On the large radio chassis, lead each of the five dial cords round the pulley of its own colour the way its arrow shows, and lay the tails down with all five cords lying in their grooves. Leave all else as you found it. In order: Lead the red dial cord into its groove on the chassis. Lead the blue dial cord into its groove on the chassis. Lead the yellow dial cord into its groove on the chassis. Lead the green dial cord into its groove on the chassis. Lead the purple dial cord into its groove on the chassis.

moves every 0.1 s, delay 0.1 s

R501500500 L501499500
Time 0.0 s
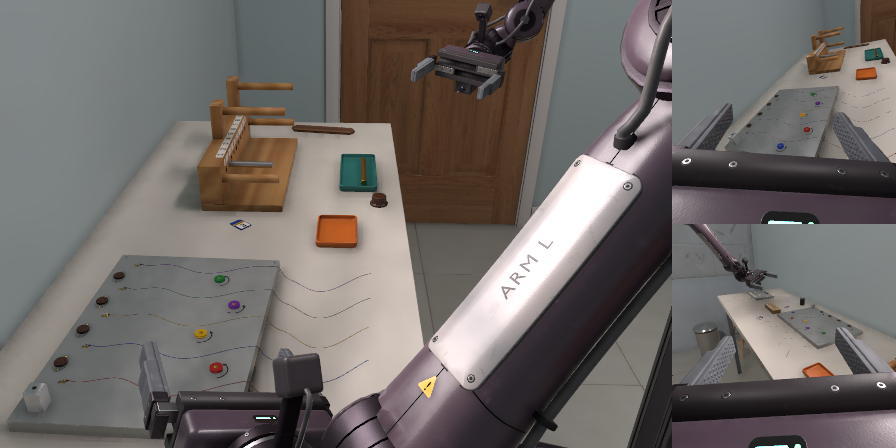C528 R550572510448507415415490551110e627493563 L479589358461507592587534534110e556517332

B503496500
B510487500
B519476500
B527466500
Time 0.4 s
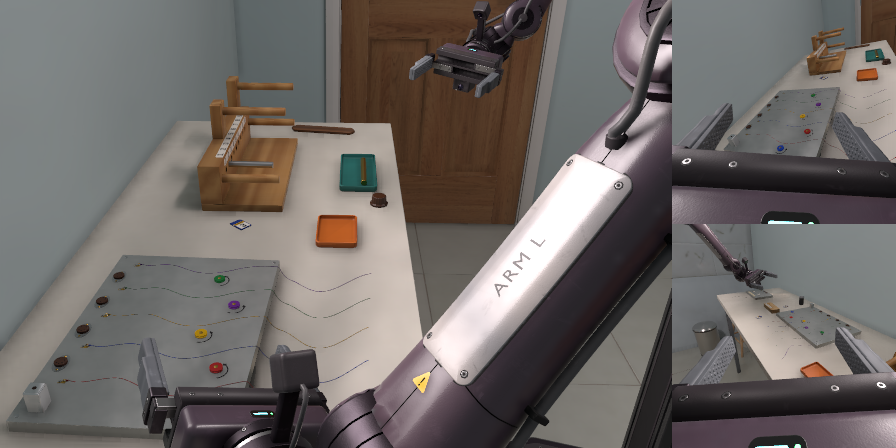C528 R549571513448508415415490551110e626493565 L478589361461507592587534535110e555517334

B532459500
B534456500
B533457500
B529463500
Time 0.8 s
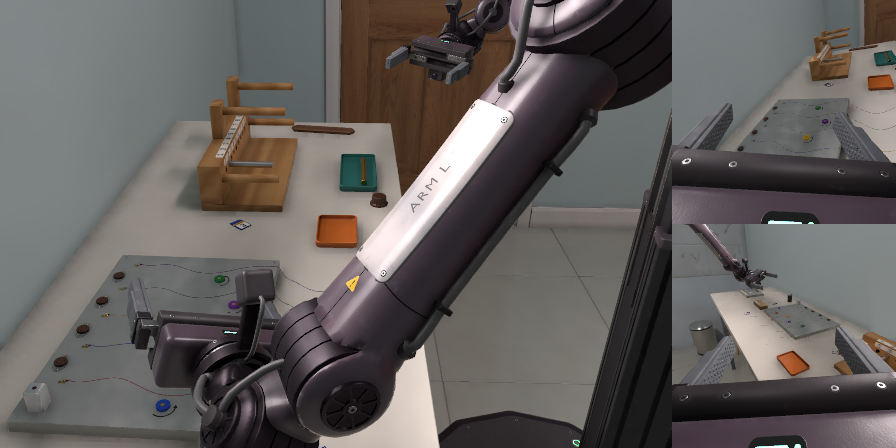C528 R540573537448507415415491551110e618493585 L468589385461507592587534534110e547517354

B522472500
B513483500
hold
hold
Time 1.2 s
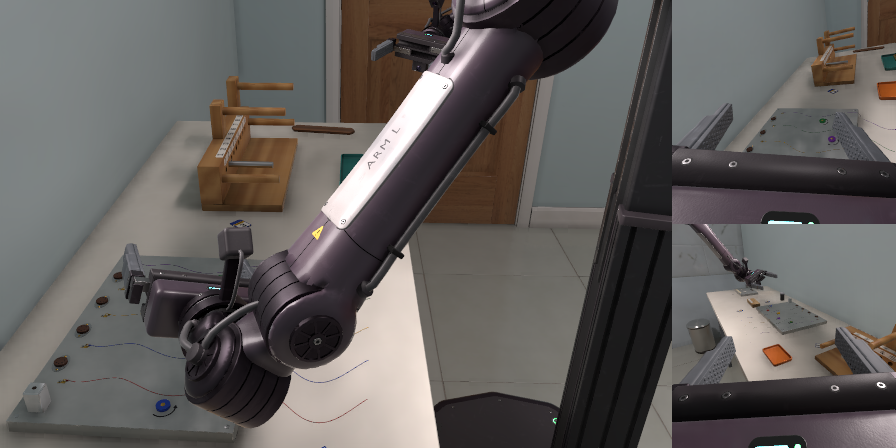C528 R535572549448507415415491551110e613492601 L464588398461508592587534534110e541517370

hold
R500499500
hold
hold
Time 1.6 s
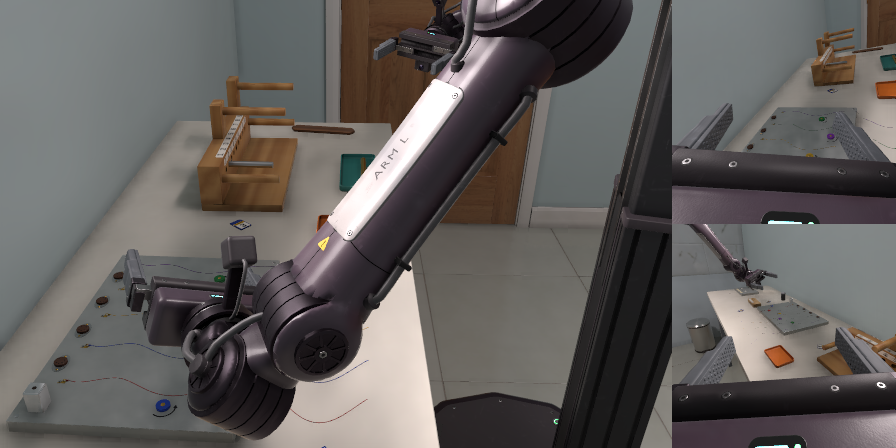C528 R536572547448507415415490551110e613493600 L465589395461507592587534534110e541517369

hold
hold
hold
hold
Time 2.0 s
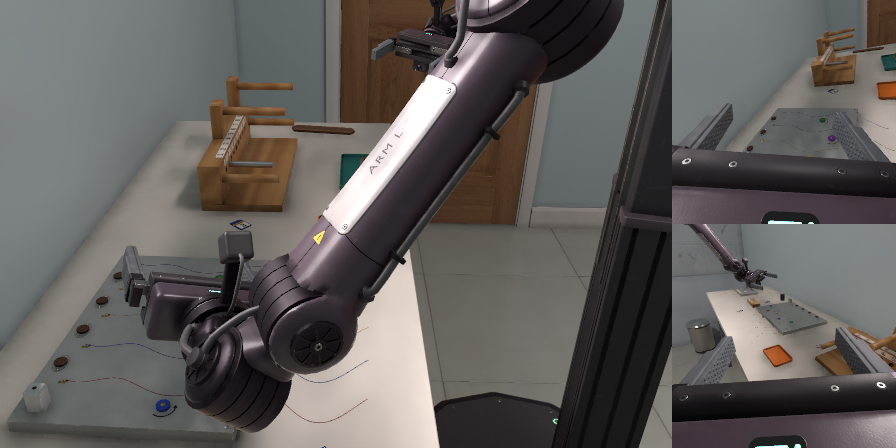C528 R535572548448507415415490551110e613493601 L464589397461507592587534534110e541517370

L509498503500495497500
L516495506499489493500
L522492507498486491500e544478472
L524491507499485491500e537475477
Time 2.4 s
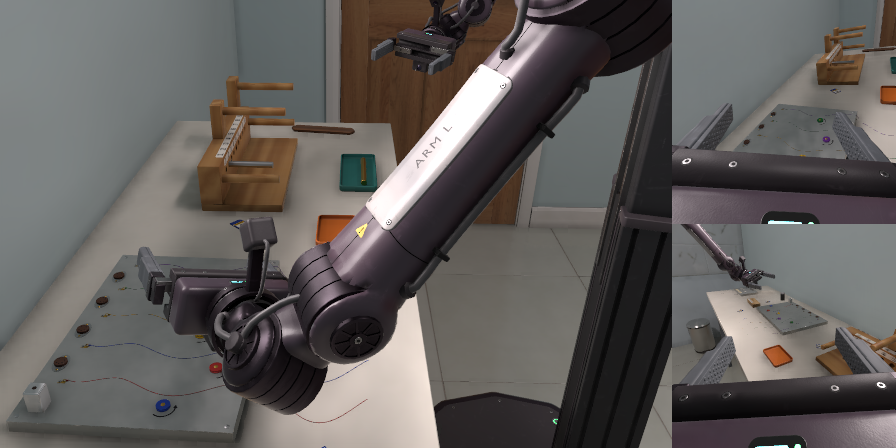C528 R535572548448507415415490551110e613493601 L468588398452511587585529543110e550514364

L523491508499484491500
L522491508499483491500
L522491508499484490500
L523492508499484490500
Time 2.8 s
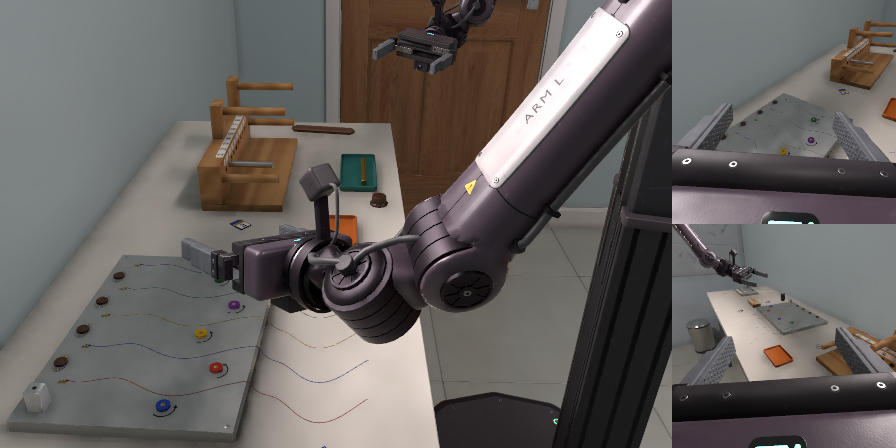C528 R536572548448507415415490551110e613493601 L478584401435521573576518563110e564502354

L523493509499484491500
L524493508499484491500
L523492508499485491500
L523492510499485491500e479478495
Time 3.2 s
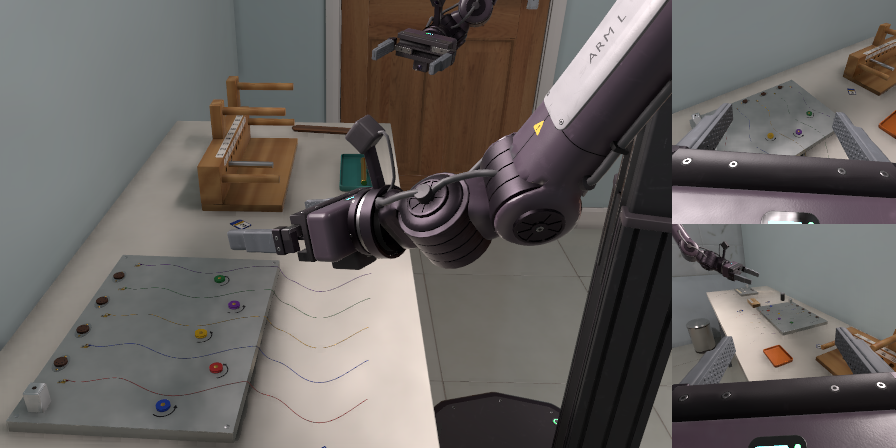C528 R536572548448507415415490551110e613493601 L488581405423533555560509579110e569490350

L522492509499484490500e463480497
L521493507499484490500e471486499
L523493507499484490500e483494501
L524492508499484491500e491500501
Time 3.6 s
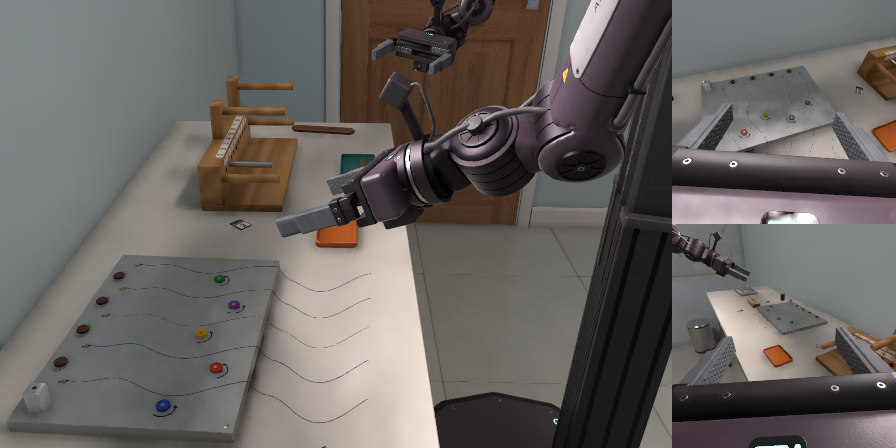C528 R535572548448507415415491551110e613493601 L498578409419547535540502591110e558481349

L524491509499484491500e502506501
L522492508499485491500e508508500
L520493508499486491500e512511500
L516494507499489493500e514514502
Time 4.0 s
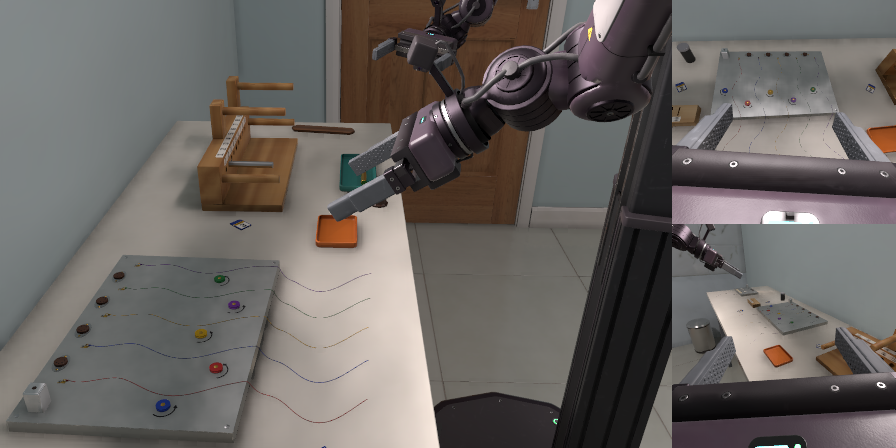C528 R536572548448507415415490551110e613493601 L508574413420559514518500598110e558483349

L509497504499494496500e509509501
hold
L501500499
hold
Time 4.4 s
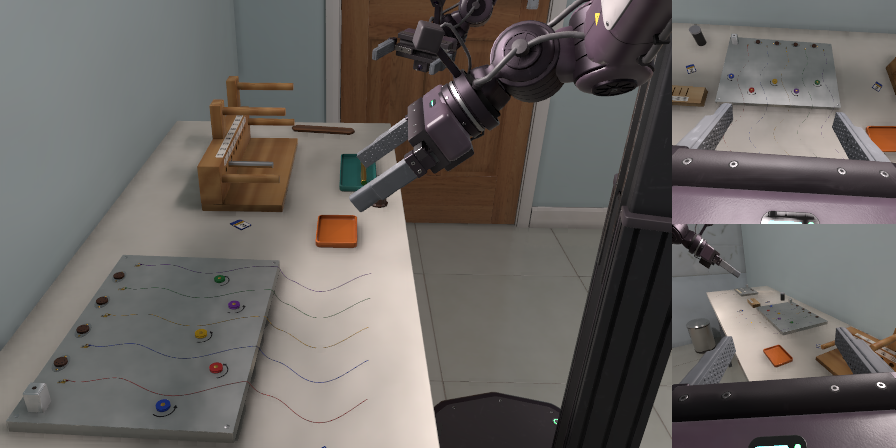C528 R536572548448507415415490551110e613493601 L511573415423563507510500600110e562486349

hold
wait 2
L502500499
hold
L501499499
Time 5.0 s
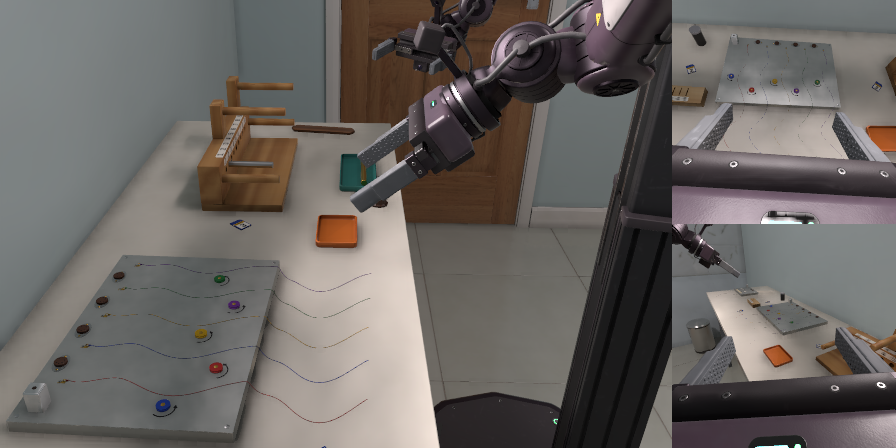C528 R536572548448507415415490551110e613493601 L511573414423563507510500600110e562486349

hold
hold
L502509495501495499460e506508501
L504518490502490498460e510517503
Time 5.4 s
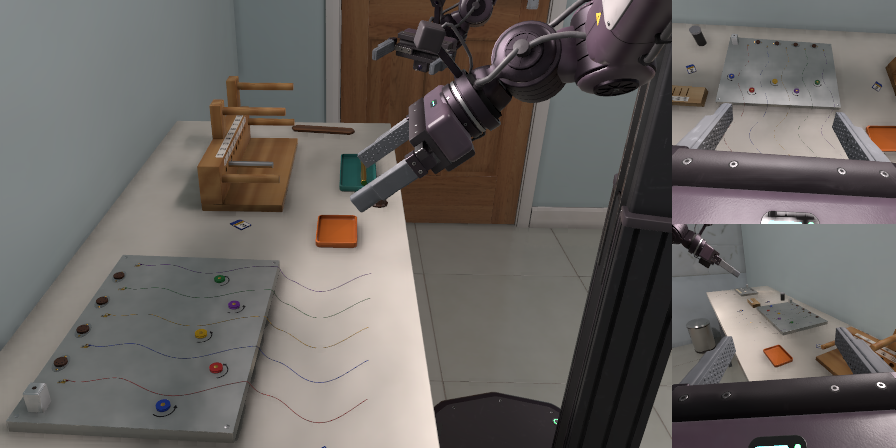C528 R536572548448507415415490551110e613493601 L511573414423563507509500600110e561486349

L505526486503487497460e515521505
L506531483503485496500e519521506
L506533482504484495460e519520508
L506533481504483495500
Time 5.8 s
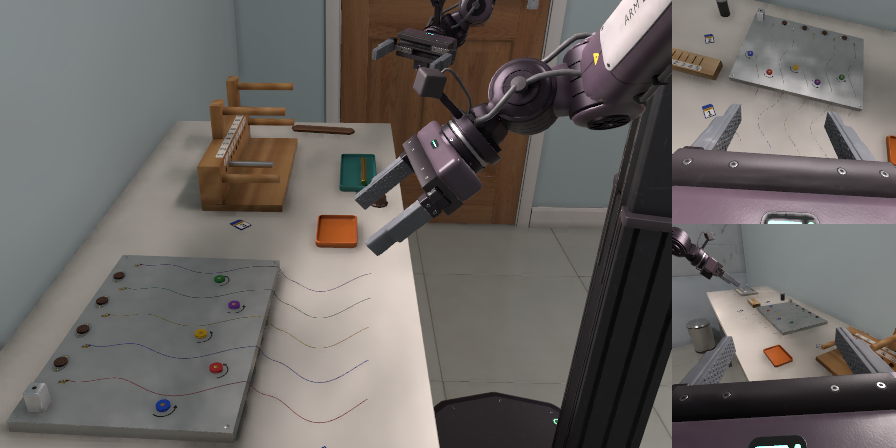C528 R536572548448507415415490551110e613493601 L513586408426567494488496599085e568495351

L506533481503483495500
L506533482503483495500
L506533482504483495500
L506533481504484495500
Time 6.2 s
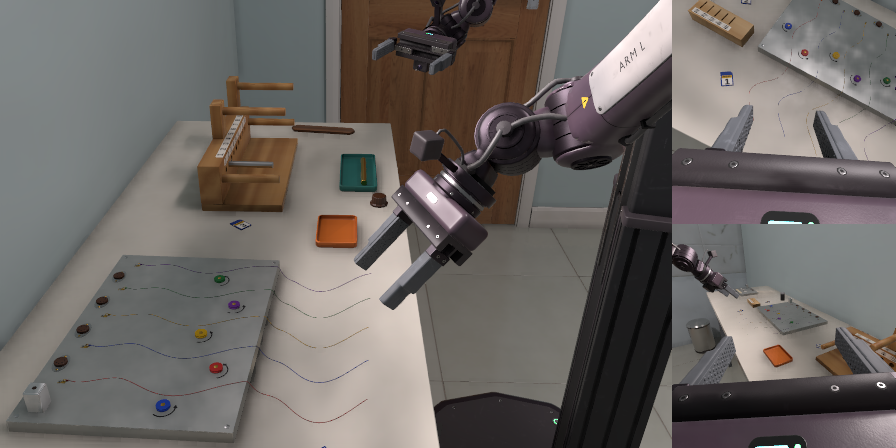C528 R536572548448507415415490551110e613493601 L515601400435573479462492592066e575503356

L506533481503484495500
L505532482503484495500
L505526485503487495500
L504518489502490497500
